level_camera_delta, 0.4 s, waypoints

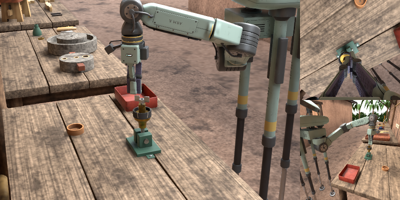R -58 474 1261, 0 100 0, 20 0 98, 0. Base. Camera 666, -1 38 93, 100 2 0

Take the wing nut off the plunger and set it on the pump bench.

R522491480500500500540 B500500500
